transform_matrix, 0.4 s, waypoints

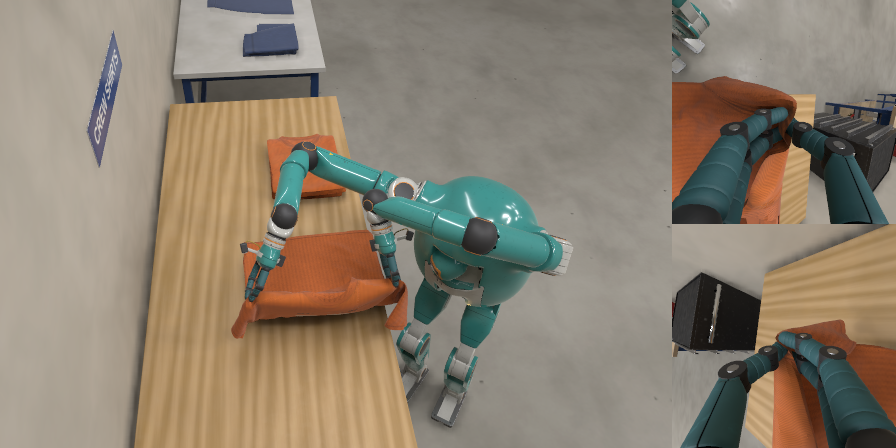R 606 -414 1064, 73 3 -69, -52 -64 -58, 0, tips 0 -4 145, 12 3 147, -12 4 147. L 349 -109 1068, 30 51 -81, 65 51 57, 0, tips 0 6 145, 12 -4 147, -12 -2 147. Base. Camera 1344 272 2375, -60 -35 -72, -53 85 3
right matrix: 0.454 -0.515 0.727 0.606 -0.772 -0.635 0.032 -0.414 0.445 -0.575 -0.686 1.064; gripper: 0.000; thumb: 0.000 -0.004 0.145; index: 0.012 0.003 0.147; middle: -0.012 0.004 0.147
left matrix: -0.695 0.651 0.304 0.349 0.696 0.506 0.509 -0.109 0.178 0.566 -0.805 1.068; gripper: 0.000; thumb: 0.000 0.006 0.145; index: 0.012 -0.004 0.147; middle: -0.012 -0.002 0.147
base: 0.000 0.000 0.000

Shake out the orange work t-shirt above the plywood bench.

right matrix: 0.451 -0.537 0.713 0.625 -0.767 -0.642 0.001 -0.396 0.457 -0.547 -0.701 1.031; thumb: 0.000 0.025 0.126; index: 0.012 -0.020 0.133; middle: -0.012 -0.020 0.133
left matrix: -0.707 0.674 0.216 0.368 0.668 0.535 0.517 -0.090 0.233 0.509 -0.828 1.036; thumb: 0.000 -0.022 0.127; index: 0.012 0.020 0.133; middle: -0.012 0.021 0.133
